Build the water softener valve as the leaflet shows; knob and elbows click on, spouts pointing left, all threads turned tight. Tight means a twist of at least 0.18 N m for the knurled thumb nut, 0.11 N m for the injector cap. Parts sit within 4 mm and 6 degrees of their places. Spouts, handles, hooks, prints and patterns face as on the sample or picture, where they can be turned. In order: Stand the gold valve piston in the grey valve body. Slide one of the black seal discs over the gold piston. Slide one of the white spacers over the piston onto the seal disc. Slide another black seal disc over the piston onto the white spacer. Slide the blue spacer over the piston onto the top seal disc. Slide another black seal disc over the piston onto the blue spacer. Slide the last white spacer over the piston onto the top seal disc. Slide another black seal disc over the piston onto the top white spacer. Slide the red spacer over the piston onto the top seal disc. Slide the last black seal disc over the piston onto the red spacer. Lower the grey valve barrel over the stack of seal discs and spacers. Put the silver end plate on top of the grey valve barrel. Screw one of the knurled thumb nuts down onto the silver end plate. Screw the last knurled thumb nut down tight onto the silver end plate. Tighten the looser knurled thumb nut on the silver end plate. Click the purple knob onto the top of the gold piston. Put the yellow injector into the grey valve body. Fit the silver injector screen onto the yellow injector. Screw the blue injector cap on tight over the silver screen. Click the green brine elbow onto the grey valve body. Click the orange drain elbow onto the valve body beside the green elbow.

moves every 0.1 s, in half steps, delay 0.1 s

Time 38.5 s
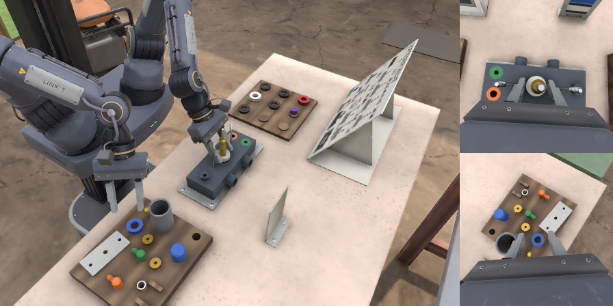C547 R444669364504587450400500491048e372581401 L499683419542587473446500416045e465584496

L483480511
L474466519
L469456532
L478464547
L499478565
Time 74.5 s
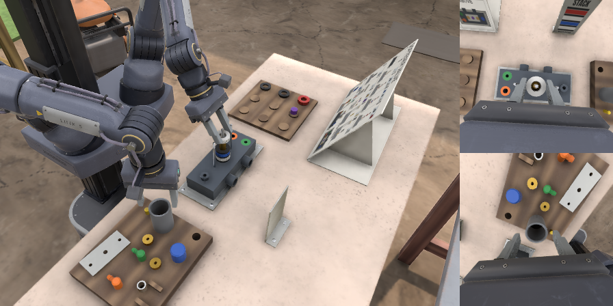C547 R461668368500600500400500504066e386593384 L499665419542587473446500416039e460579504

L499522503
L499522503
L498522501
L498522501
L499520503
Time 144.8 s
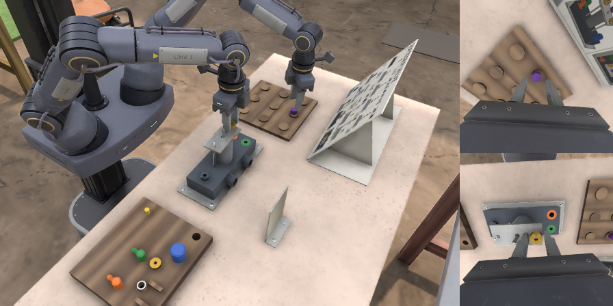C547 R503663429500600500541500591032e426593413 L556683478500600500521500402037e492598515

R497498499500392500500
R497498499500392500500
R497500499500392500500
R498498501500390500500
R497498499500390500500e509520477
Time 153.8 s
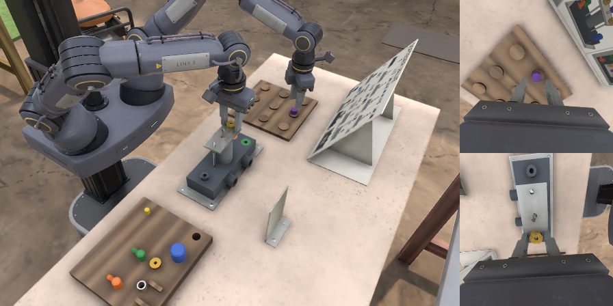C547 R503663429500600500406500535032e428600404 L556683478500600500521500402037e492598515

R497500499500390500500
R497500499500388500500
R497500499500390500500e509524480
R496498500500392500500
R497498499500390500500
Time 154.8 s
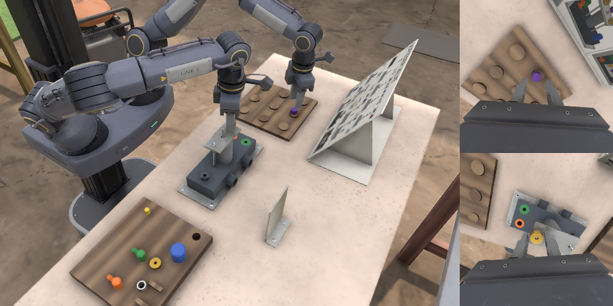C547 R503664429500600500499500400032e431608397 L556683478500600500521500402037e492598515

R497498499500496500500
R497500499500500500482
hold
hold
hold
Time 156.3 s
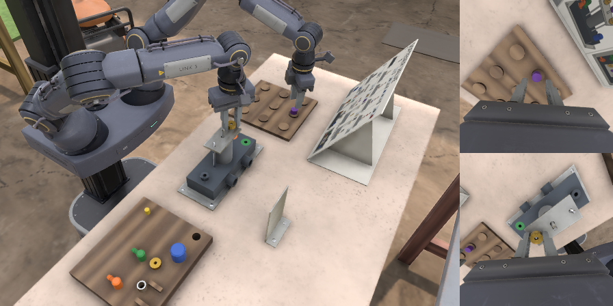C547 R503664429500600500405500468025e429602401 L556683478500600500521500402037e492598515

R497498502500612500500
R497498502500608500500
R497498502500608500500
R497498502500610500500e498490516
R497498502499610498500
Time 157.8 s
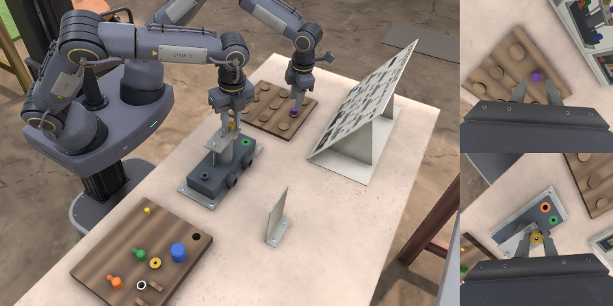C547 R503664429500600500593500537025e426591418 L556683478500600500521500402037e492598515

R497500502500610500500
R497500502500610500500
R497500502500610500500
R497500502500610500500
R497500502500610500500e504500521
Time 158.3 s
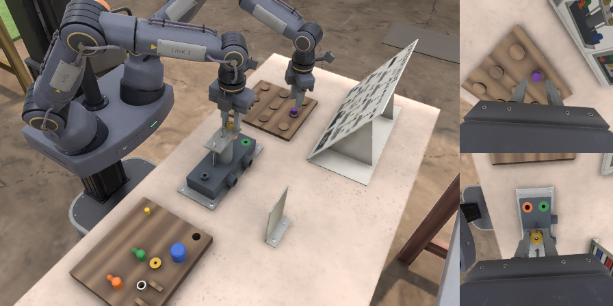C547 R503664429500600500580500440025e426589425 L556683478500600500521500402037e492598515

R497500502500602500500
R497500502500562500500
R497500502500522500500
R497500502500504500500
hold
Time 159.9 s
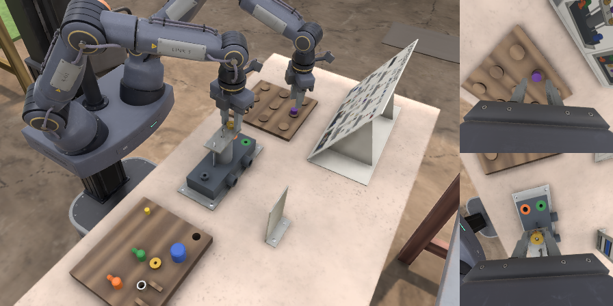C547 R503664429500600500582500443032e426589425 L556683478500600500521500402037e492598515

R498498501500390500500
R497498499500392500500
R497498499500390500500e504512469
R497498499500390500500
R497500499500392500500
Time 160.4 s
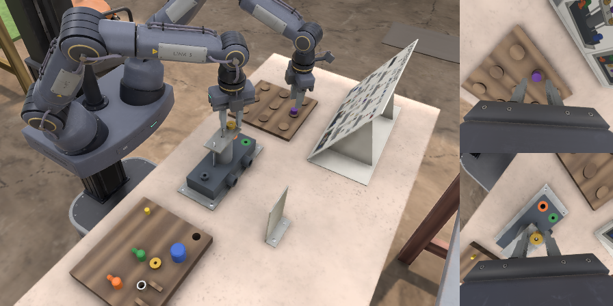C547 R503664429500600499591500542032e426591418 L556683478500600500521500402037e492598515

R497500499501392502500
R497498499501392502500
R497498499500390500500
R497498502500390500500
R497500499500392500500
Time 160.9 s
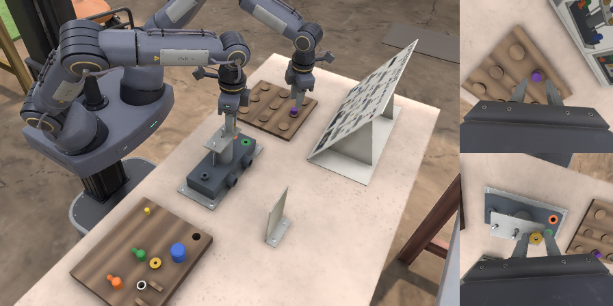C547 R503664429500600500511500599032e427594412 L556683478500600500521500402037e492598515

R499500498500394500500e507520474
R497498499500390500500
R497498499500388500500
R497498499500392500500
R497500499500392500500
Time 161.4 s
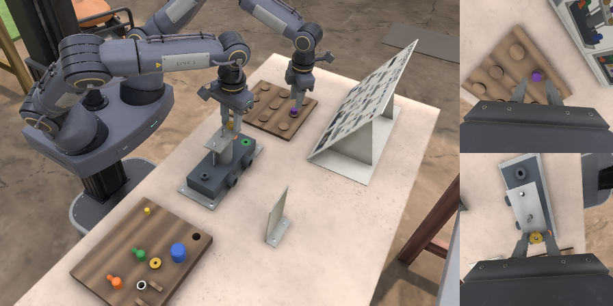C547 R503664429500600500421500562032e428598406 L556683478500600500521500402037e492598515

R497500499500392500500
R498500501500390500500
R498498501500392500500
R497498499500390500500e509524480
R497498499500392500500
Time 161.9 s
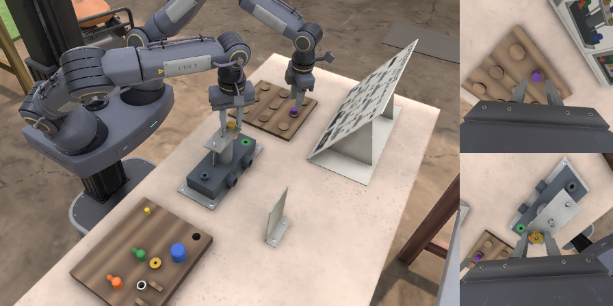C547 R503664429500600500406500465032e429602402 L556683478500600500521500402037e492598515

R497500499500390500500
R497498499500390500500
R497498499500390500500
R498498501500396500500
R497500499500436500500
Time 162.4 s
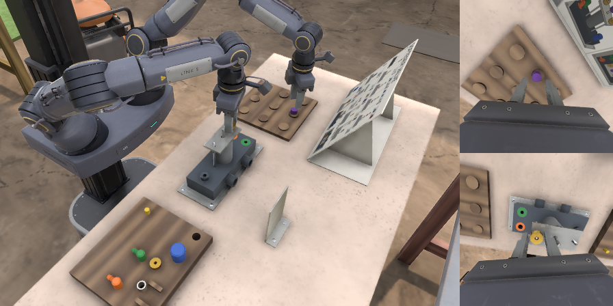C547 R503664429500600500481500402032e431607398 L556683478500600500521500402037e492598515

R497500499500476500500e506512494
hold
R498498501500502500482
R497498499500502500500
hold
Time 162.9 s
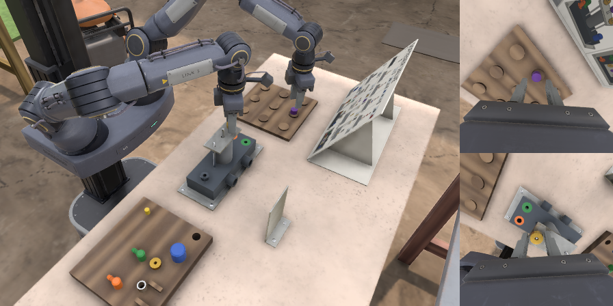C547 R503664429500600500510500400032e431609396 L556683478500600500521500402037e492598515

hold
hold
hold
R498498501500508500500
R498498501500544500500
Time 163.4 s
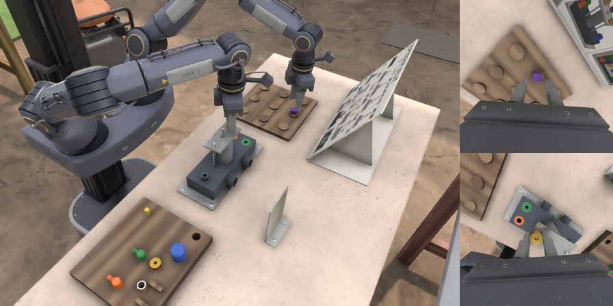C547 R503664429500600500509500400025e431609396 L556683478500600500521500402037e492598515

R498498501500586500500
R498498501500606500500
R498498501499608498500
R498498501499608498500e495486510
R498498501499608498500
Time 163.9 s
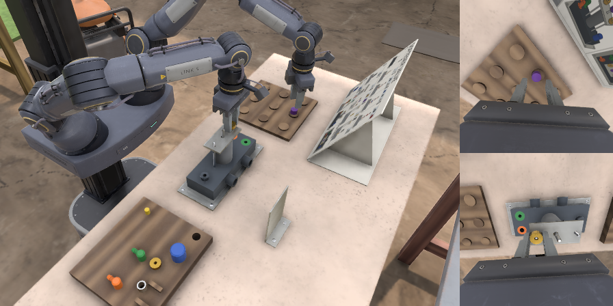C547 R503664429500600500440500420025e430605399 L556683478500600500521500402037e492598515

R498498501500610500500
R498498501500610500500
R497498502500612500500
R497498502500610500500
R497498502500608500500e497490514
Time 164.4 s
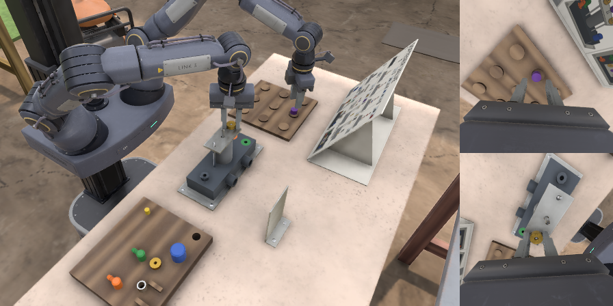C547 R503664429500600500401500510025e429600404 L556683478500600500521500402037e492598515

R497498502500610500500
R497498502500612500500
R497498502500608500500
R497498502500608500500
R497498502500608500500
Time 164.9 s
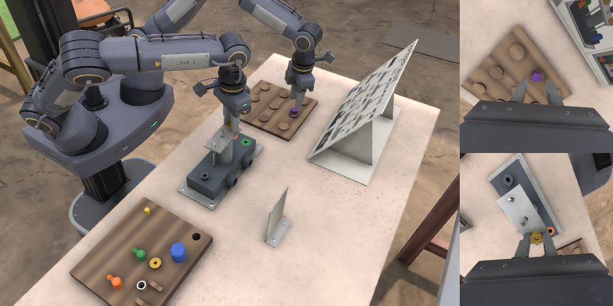C547 R503664429500600500457500590025e427596408 L556683478500600500521500402037e492598515

R497498502500606500500
R497498502500608500500e499492517
R497498502500608500500
R497498502498610501500
R497498502498608501500
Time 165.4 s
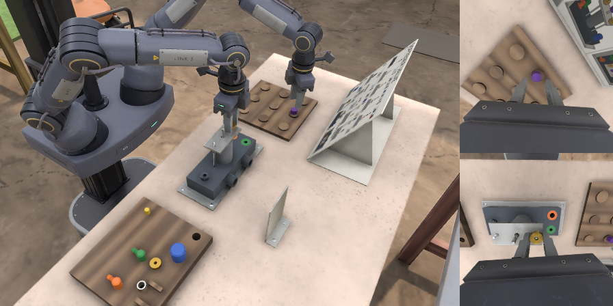C547 R503664429500600500555500584025e426593414 L556683478500600500521500402037e492598515

R497500502500612500500
R497500502500610500500
R497500502500610500500
R497500502500610500500e501494521
R497500502500610500500
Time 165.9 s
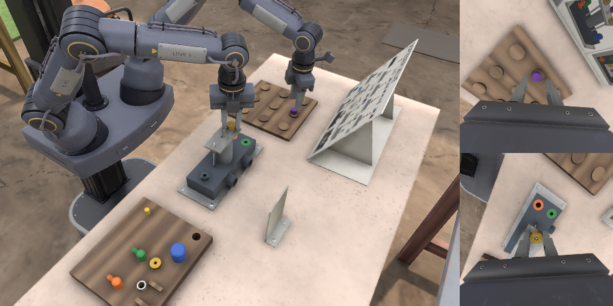C547 R503664429500600500600500498025e426590421 L556683478500600500521500402037e492598515

R497500502500608500500
R497500502500610500500
R497500502500610500500
R497500502498602501500
R497500502498566501500
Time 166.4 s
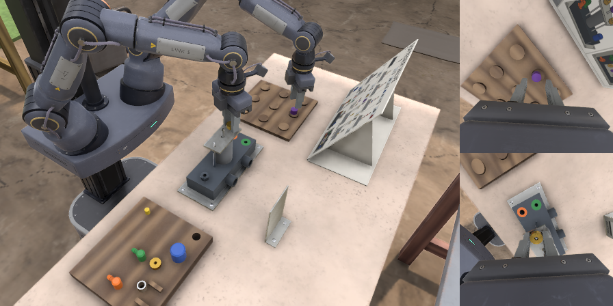C547 R503664429500600500550500414025e426588427 L556683478500600500521500402037e492598515

hold
hold
R497500502500500500500
hold
hold
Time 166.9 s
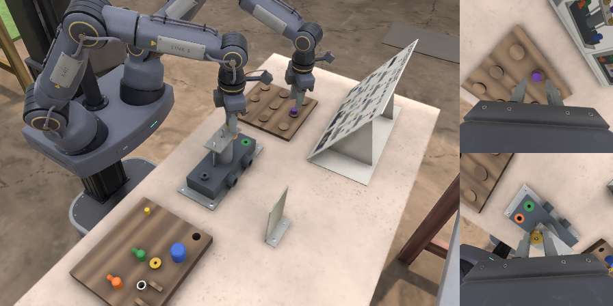C547 R503664429500600500522500403025e426588430 L556683478500600500521500402037e492598515

R497500502500498500510
hold
hold
hold
hold
hold
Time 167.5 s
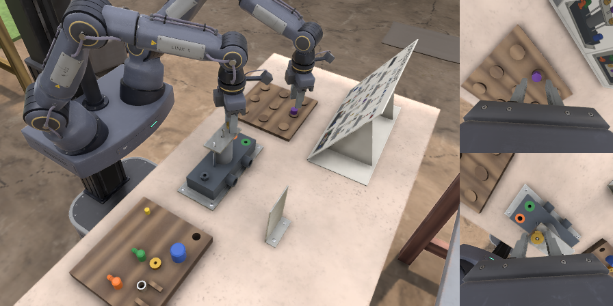C547 R503664429500600500523500403035e426588430 L556683478500600500521500402037e492598515

R499496498
R497480499
R495460496
R488442482500496500500
R481438463500488500505
R473460448500456500500e474490460
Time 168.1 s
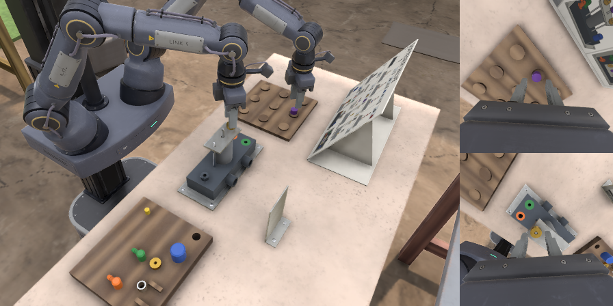C547 R502657428499600500524500403035e424587430 L556683478500600500521500402037e492598515

R467494442500420500500e473494448
R462518427500402500500
R456526414500400500500
R452530407500402500500
R452530407500402500500
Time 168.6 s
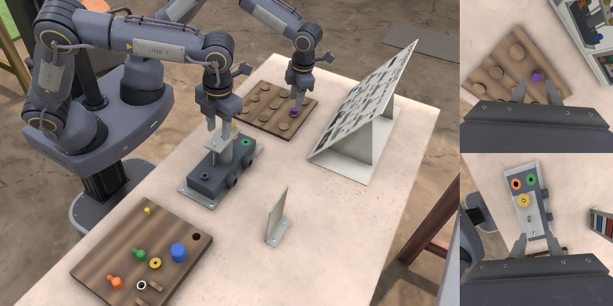C547 R493655410500600500580500440040e416585417 L556683478500600500521500402037e492598515

R453528409500402500500
R453528409501402502500
R452530407500400500500
R453530409500402500500
R453528409500402500500
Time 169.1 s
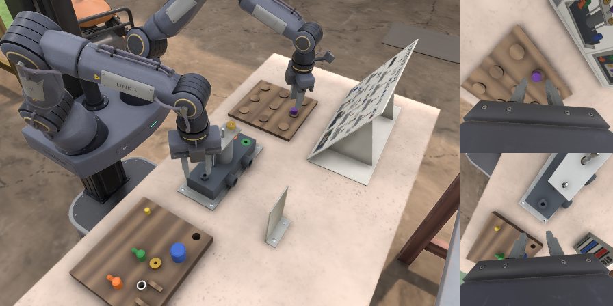C547 R480665382500600500593500536040e405587400 L556683478500600500521500402037e492598515

R451530406500398500500
R451530406500400500500
R453528409498402501500
R453530409498402501500
R456528414500406500500
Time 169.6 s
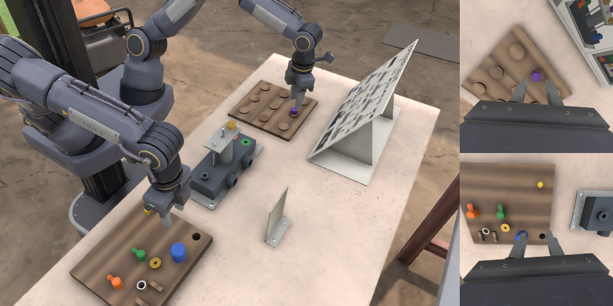C547 R468672359500600500536500593040e399592390 L556683478500600500521500402037e492598515

R462522427500416500500e482532457
R472518446500434500500
R481520467499460498500
R490522485499484498500
R497512495
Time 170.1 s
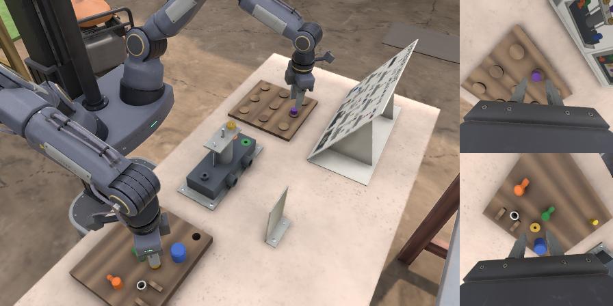C547 R460679342500600500471500596040e395598380 L556682478500600500521500402037e492598515

hold
hold
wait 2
R499498503
R500498504
hold
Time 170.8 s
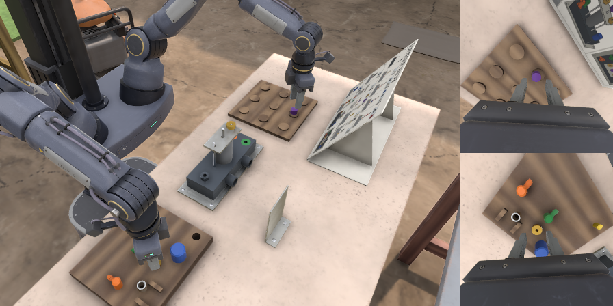C547 R460681341500600500470500595040e395599380 L556682478500600500521500402037e492598515

hold
hold
R498512501
R496526500
R496534500
R498534501
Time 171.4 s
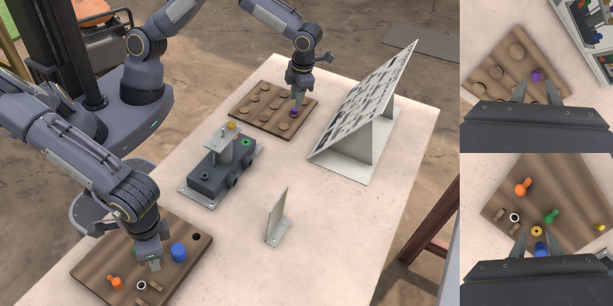C547 R460683341500600500470500595040e395600379 L556683478500600500521500402037e492598515

R498530501
R498522501
R498510501
hold
hold
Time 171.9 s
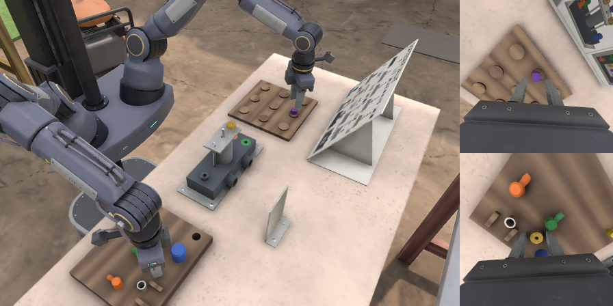C547 R460690341500600500470500595040e396602378 L556683478500600500521500402037e492598515

R498498501500500500473
hold
hold
hold
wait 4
R499480503
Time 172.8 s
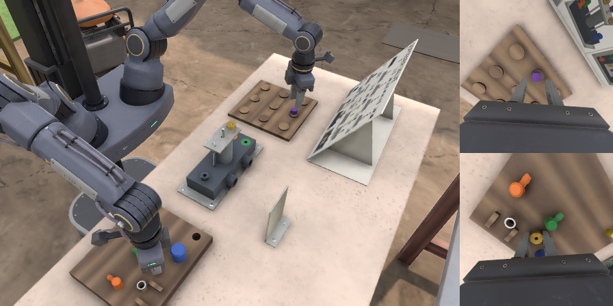C547 R459690341500600500470500595025e396602378 L556682478500600500521500402037e492598515

R500462504500498500500
R506454520500480500500
R515458538500456500500
R526460559498428501500
R533462576500410500500
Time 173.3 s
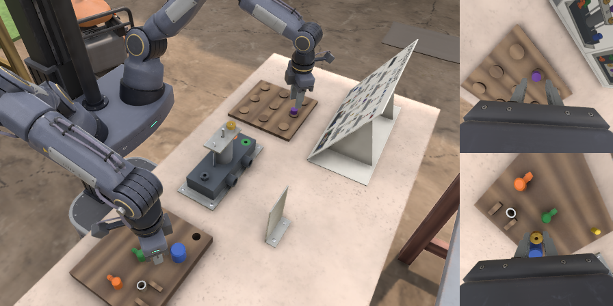C547 R461682345500600500455500589025e395599380 L556682478500600500521500402037e492598515

R534464583500404500500
R536464584500402500500
R536464581500402500500
R537464583501402502500
R537464586501400502500e521506503
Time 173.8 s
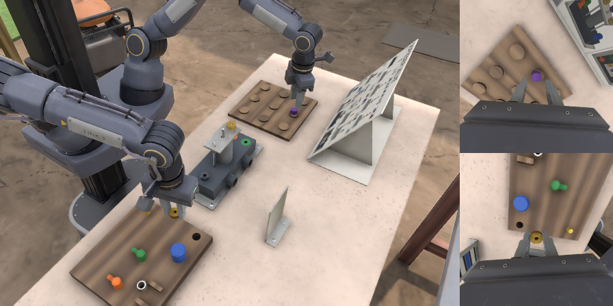C547 R472672369500600500401500512025e398595385 L556682478500600500521500402037e492598515

R536464584502402499500e523508502
R536462584502400499500e528508503
R536464581500402500500
R536464581500402500500
R536466581500402500500
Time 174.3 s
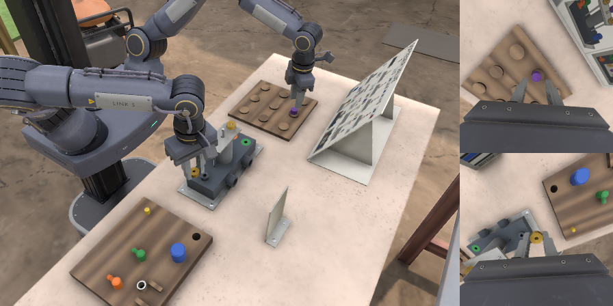C547 R481663389500600500425499434025e403597386 L556682478500600500521500402037e492598515

R533464581502404499500
R531468573500412500500
R524482559500430500500
R515498538500452500500
R506514517502476499500
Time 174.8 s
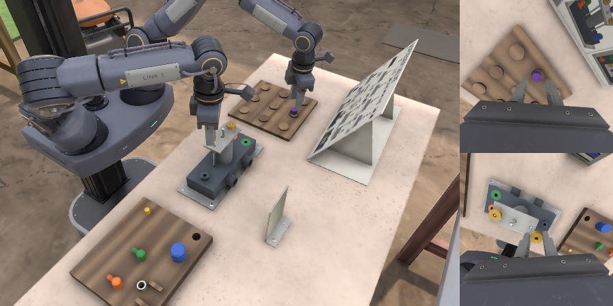C547 R490655409500600499498499400025e414599390 L556683478500600500521500402037e492598515

R502522506
R498516501
R497504502500500500500
hold
hold
